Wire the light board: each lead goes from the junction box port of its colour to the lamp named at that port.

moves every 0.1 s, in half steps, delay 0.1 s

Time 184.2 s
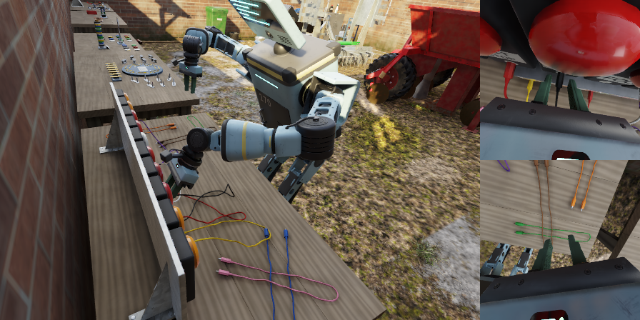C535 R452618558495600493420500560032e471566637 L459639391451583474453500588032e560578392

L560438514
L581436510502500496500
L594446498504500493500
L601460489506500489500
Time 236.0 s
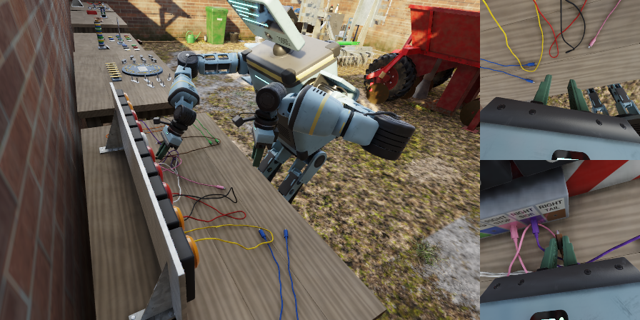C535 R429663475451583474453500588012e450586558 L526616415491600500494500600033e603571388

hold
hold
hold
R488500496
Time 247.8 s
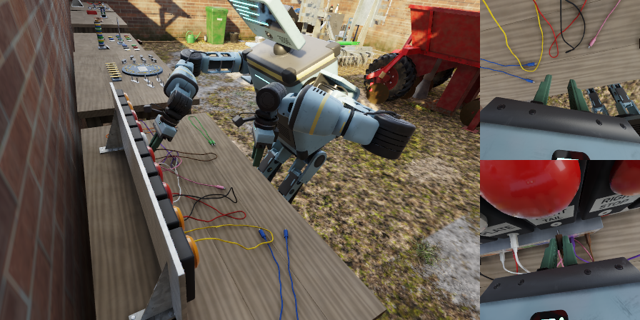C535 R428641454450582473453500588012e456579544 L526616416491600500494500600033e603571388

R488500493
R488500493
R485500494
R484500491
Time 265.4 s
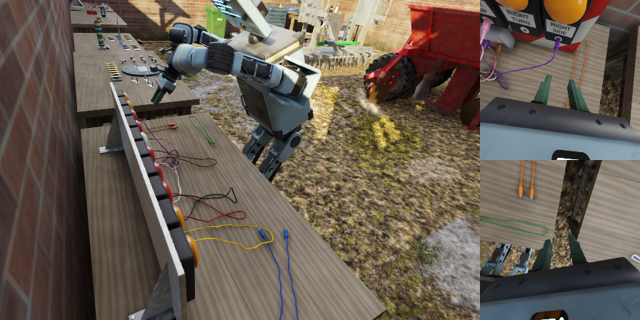C535 R427618603495600493420500560032e445572681 L416624529451583473451500587032e492558488

L587498499522458493500
L585500498523452492500
L581502498522446489500
L576506498519442490500e510492485
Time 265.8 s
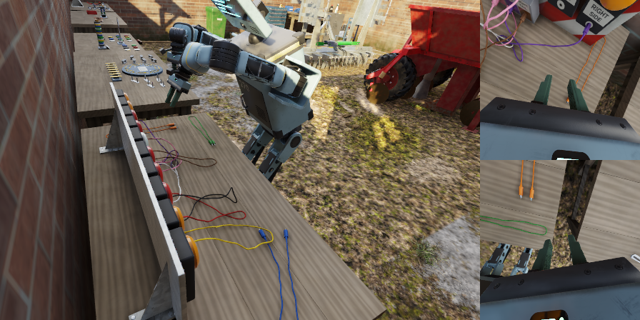C535 R427618603495600493420500560032e445572681 L434623529462589473428490569032e496555481

L573508499517442489500
L572512498515442490500
L569518498512440491500
L568520500509440491500
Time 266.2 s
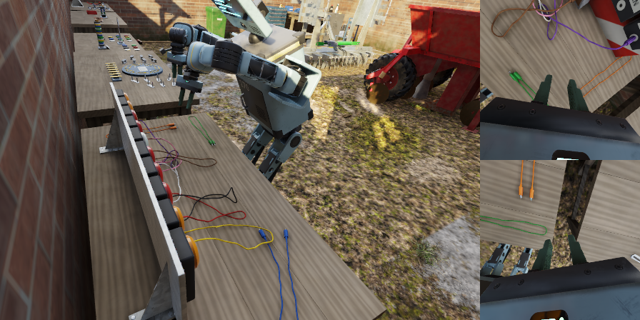C535 R427618603495600493420500560032e445572681 L451625528481594473405489530032e498554477

L569524498506440489500
L567534497504440488500e500512491
L566544499501442489500e498514495
L564558498498450492500
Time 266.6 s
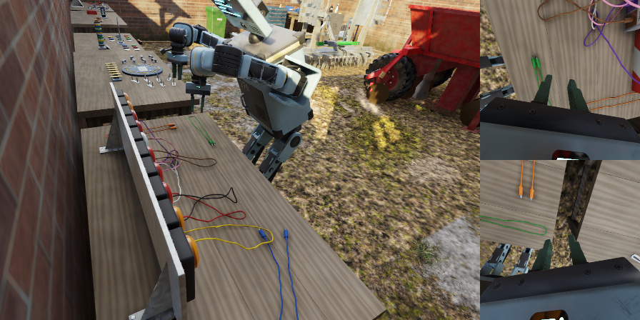C535 R427618603495600493420500560032e445572681 L466631528500596474401496484032e498557475

L562570499497458494500
L547568500499472497500
L534562500499486497500
L518536501
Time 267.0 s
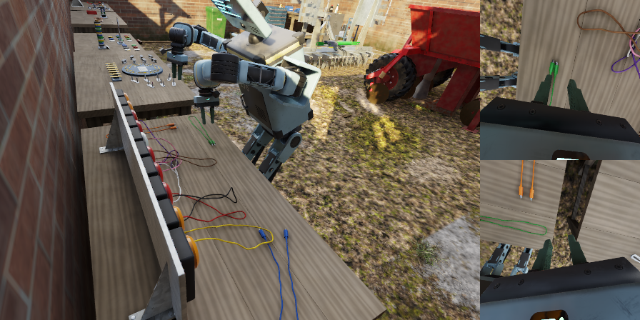C535 R427618603495600493420500560032e445572681 L479645528513596474411499454032e496564474

hold
hold
hold
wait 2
L508514481493498496496
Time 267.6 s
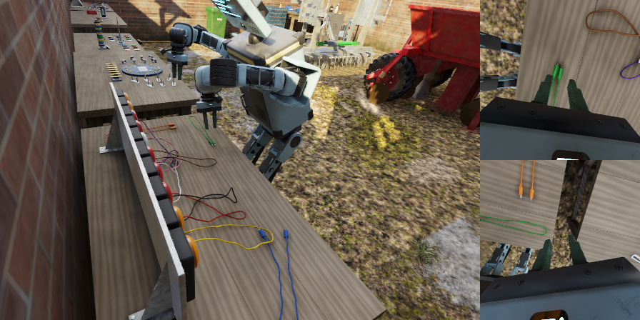C535 R427618603495600493420500560032e445572681 L481650528514596474412500453032e496567475

L518528462487494491500
L523536458476490485500
L522540459467490480500
L517546468473492483500e477526538
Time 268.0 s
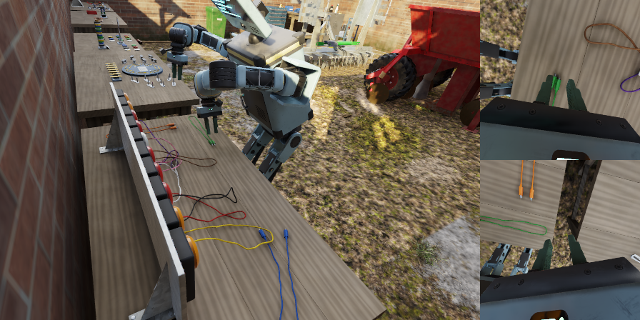C535 R427618603495600493420500560032e445572681 L484655521522591465414501449028e495570475

L513550475482494491500e485530524
L509546484
L504538493498500499500
L498522499
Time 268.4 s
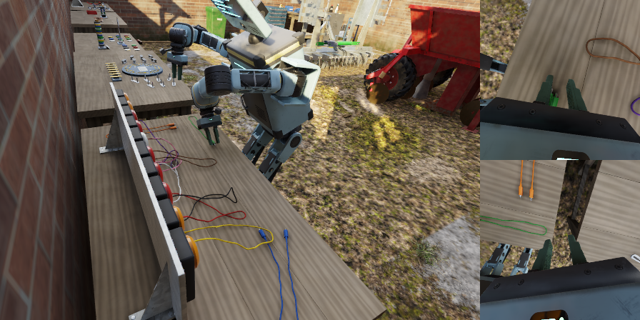C535 R427618603495600493420500560032e445573681 L487665516531583454417500445028e491577481

L497512505
L491504516
L484502525
L480500528
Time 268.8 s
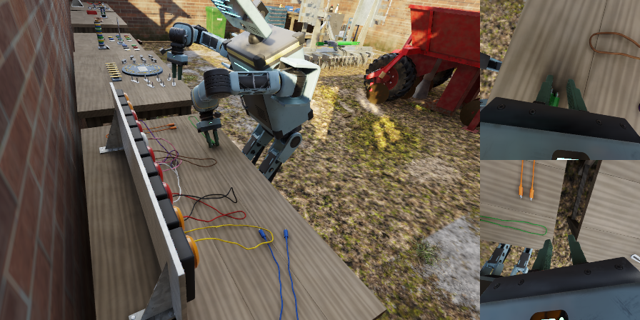C535 R427618603495600493420500560032e445572681 L486669517531583453417500445028e490579483

L480500528
L480500528
L482502529
L488504518
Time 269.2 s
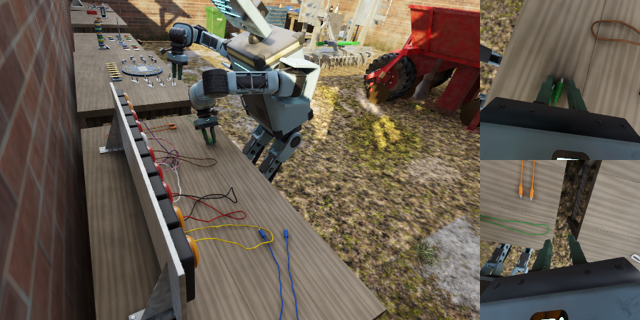C535 R427618603495600493420500560032e445573681 L482669523531583453417500445028e488581488

L494506506
L499506502
hold
hold
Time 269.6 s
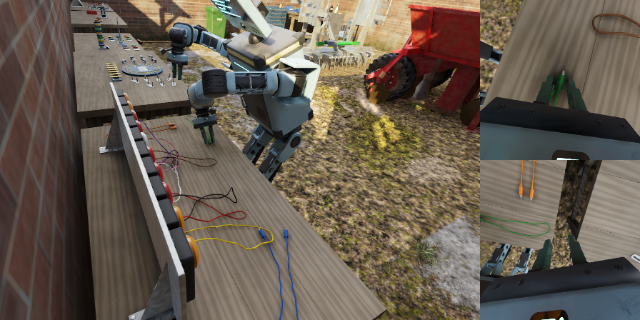C535 R427618603495600493420500560032e445572681 L481669525531583453417500445028e487582491

L496502503
L493500505
L490498510
L491500513
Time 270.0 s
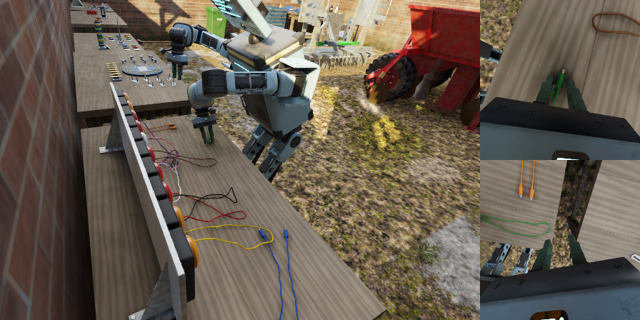C535 R427618603495600493420500560032e445573681 L480669526531583454417500445028e487582491

L494500508
L499500502
L505500491
L510502485
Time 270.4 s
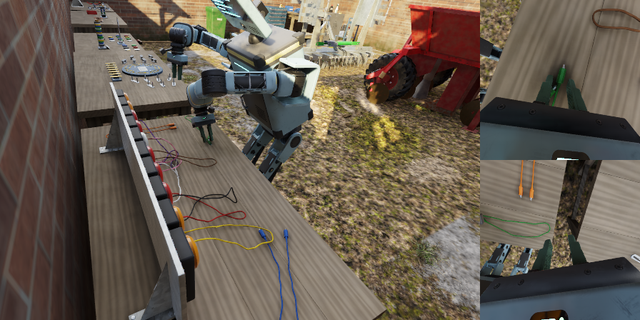C535 R427618603495600493420500560032e445573681 L479669528531583454417500445028e486582493

L508504489
L503504495
hold
hold
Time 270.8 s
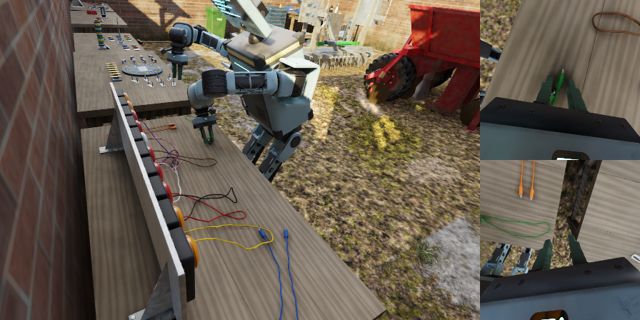C535 R427618603495600493420500560032e445572681 L480669526531583454417500445028e487582491

hold
L500504500500500500472
L500502500
hold
hold
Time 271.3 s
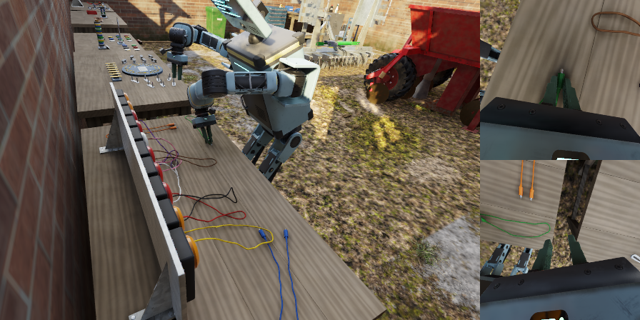C535 R427618603495600493420500560032e445573681 L480669526531583453417500445012e487582491

hold
hold
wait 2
L500468491
L497432480501502498500
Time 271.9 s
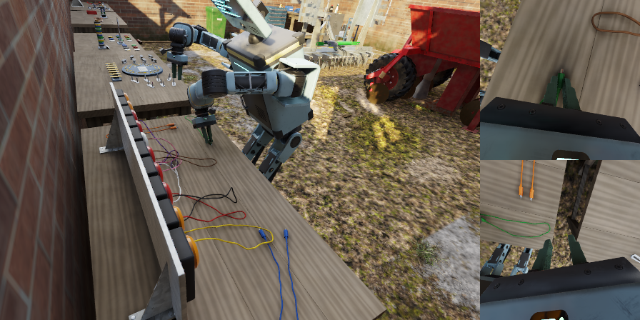C535 R427618603495600493420500560032e445573681 L480669526531583453417500445012e487582491

L489406465504510500500
L487398452509520500500
L486404438511530501500e546422432
L486420429512538502500e556430430
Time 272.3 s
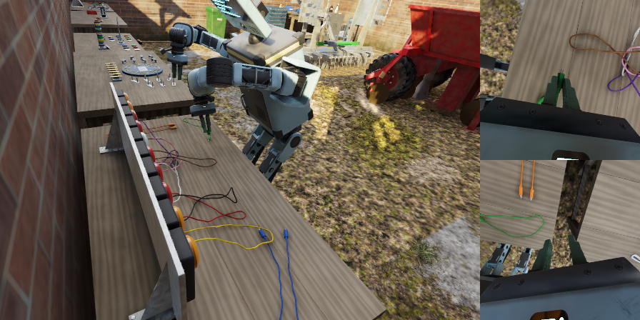C535 R427618603495600493420500560032e445573681 L478648517525586455411502455012e492568481

L484434423512544502500
L482446420512548502500
L483462418512552502500
L481470417509556505500
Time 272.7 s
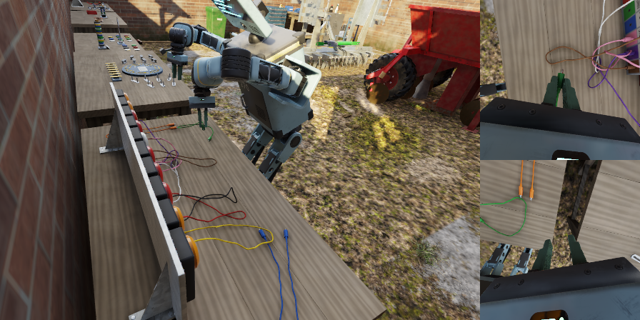C535 R427618603495600493420500560032e445572681 L474634500508590458401504488012e506556464

L481480417506556506500
L481488413503554506500
L488496405499552506500e595506437
L497502396497548505500e601514443
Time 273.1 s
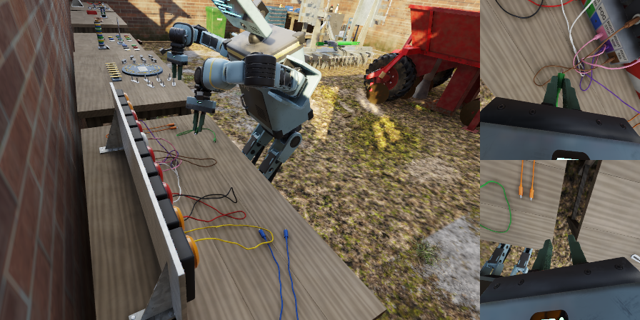C535 R427618603495600493420500560032e445572681 L470630480487592463405499530012e524555448

L504506391497544505500e607522448
L506510387494542506500
L503516388492540507500
L500524391492540507500
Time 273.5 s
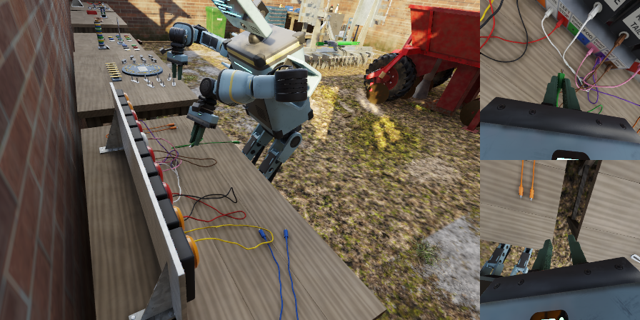C535 R427618603495600493420500560032e445572681 L471632456471590467420496560012e548560437

L488532396491542509500
L476544405488540509500e543548487
L457564424487536507500
L438578446487530507500
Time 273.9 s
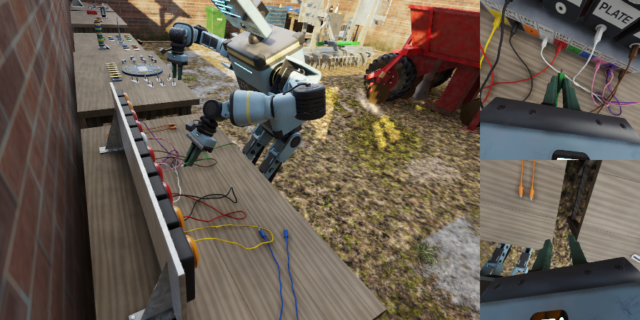C535 R427618603495600493420500560032e445573681 L467640433457586472442498581012e563570433

L430582474493520505500
L433582498
L443566517499502502500
L456544526
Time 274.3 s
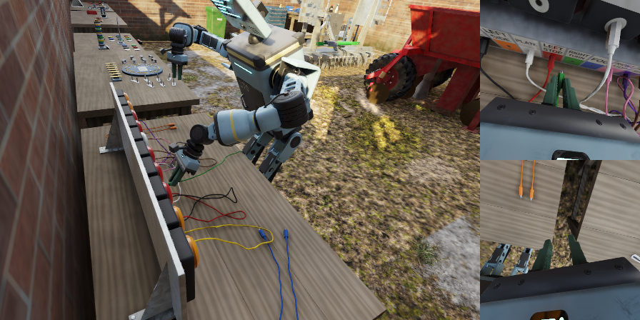C535 R427618603495600493420500560032e445573681 L453658428451583473452500588012e551577433

L475522521
L491508509
hold
hold
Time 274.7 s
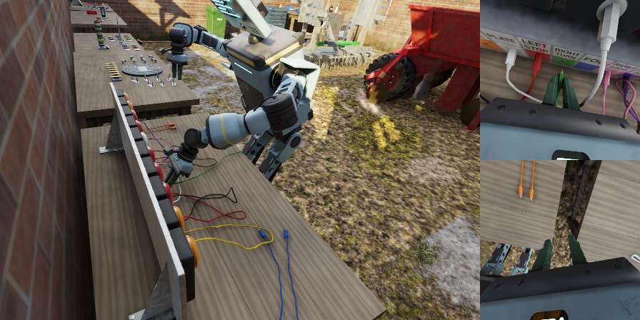C535 R427618603495600493420500560032e445573681 L448662431451583473452500588012e543581435

hold
hold
hold
hold
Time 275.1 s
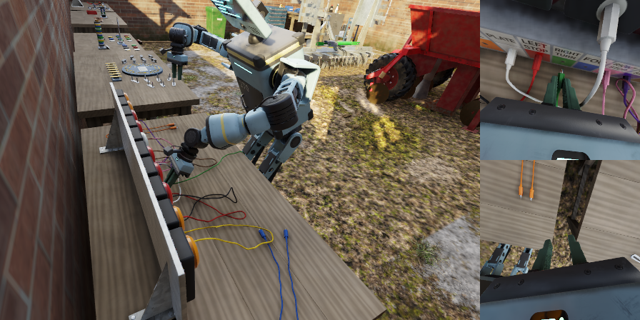C535 R427618603495600493420500560032e445573681 L448662431451583473452500588012e543581435

hold
hold
hold
hold
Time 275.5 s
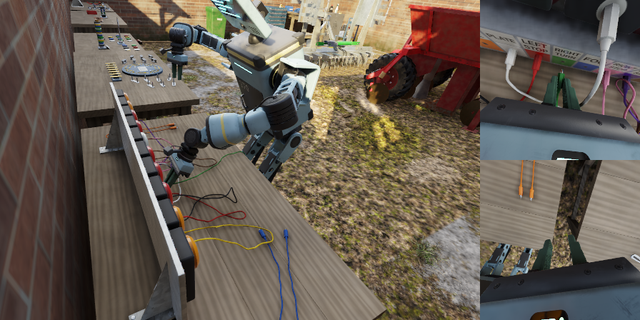C535 R427618603495600493420500560032e445573681 L448662431451583473452500588012e543581435

hold
hold
hold
hold
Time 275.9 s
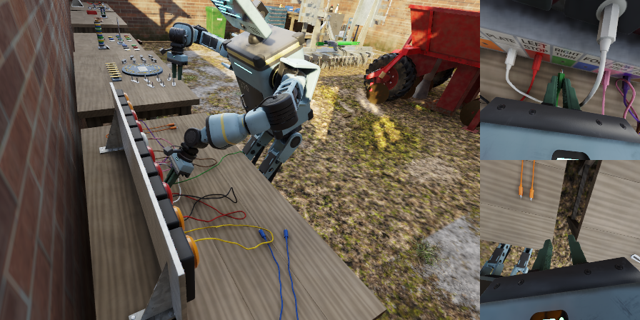C535 R427618603495600493420500560032e445573681 L448662431451583473452500588012e543581435

hold
hold
hold
hold
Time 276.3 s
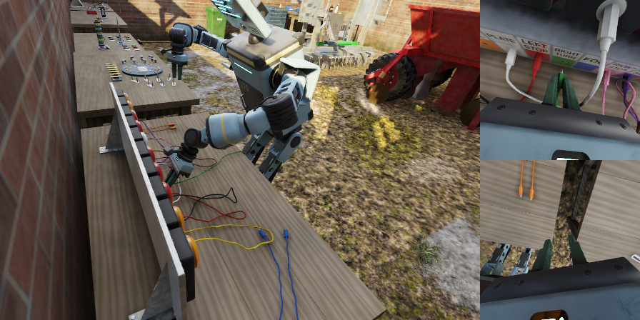C535 R427618603495600493420500560032e445573681 L448662431451583473452500588012e543581435

hold
hold
hold
hold
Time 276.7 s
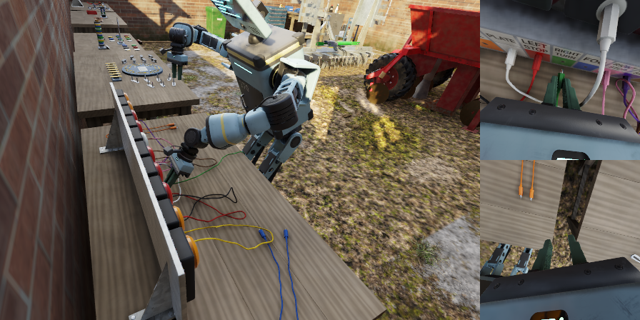C535 R427618603495600493420500560032e445573681 L448662431451583473452500588012e543581435

hold
hold
hold
hold
